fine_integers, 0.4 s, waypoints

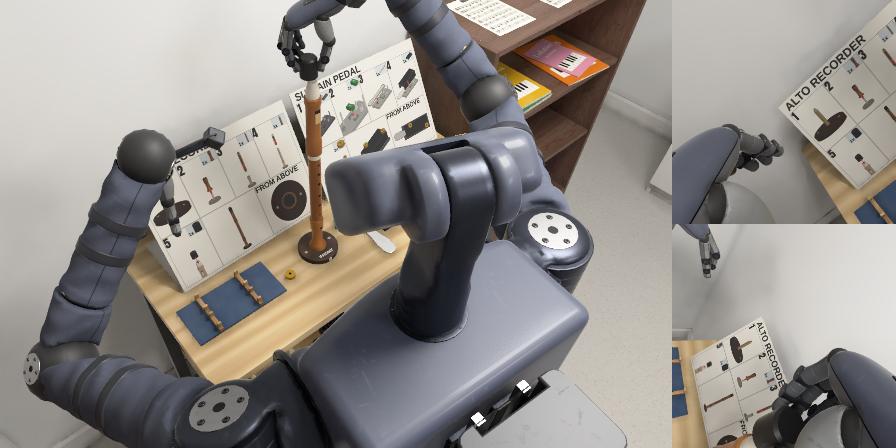R 592 -183 1267, 0 0 -100, 62 78 0, 26, tips 15 26 124, 21 66 125, 3 67 126, -12 61 121, -27 63 109. L 536 144 1135, 0 0 -100, -100 0 0, 96, tips 15 12 123, 21 -106 124, 4 -106 125, -13 -107 122, -28 -104 102. Camera -166 257 1813, 56 -37 -74, -55 -83 0
59223,-18286,126701,10347,29661,32,2584,1518,2566,12395,2069,6627,12516,329,6674,12558,-1239,6062,12130,-2739,6264,10881,53579,14413,113547,22216,-22212,-9,9600,1509,1200,12309,2108,-10567,12423,400,-10621,12529,-1252,-10689,12155,-2813,-10439,10221

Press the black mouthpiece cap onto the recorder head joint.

59648,-18907,126282,10358,29616,-1,1071,1568,4571,11799,2020,5447,12155,377,5782,12256,-1241,6057,12132,-2784,6332,10884,53553,14455,113580,22215,-22212,-4,9600,1509,1200,12309,2108,-10568,12423,400,-10621,12529,-1252,-10689,12155,-2813,-10439,10221
